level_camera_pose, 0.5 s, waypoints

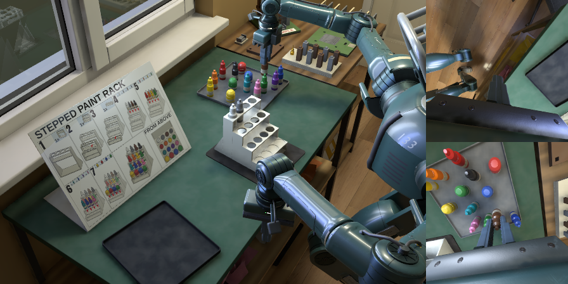R 182 890 1452, -1 100 0, 64 1 77, 16. L 121 883 677, 0 100 0, -97 0 25, 0. Base. Camera 1766, 0 66 75, 100 0 0
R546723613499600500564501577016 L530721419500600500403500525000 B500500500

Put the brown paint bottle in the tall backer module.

R540705592499600499564501576000 L530721419500600500403500526000
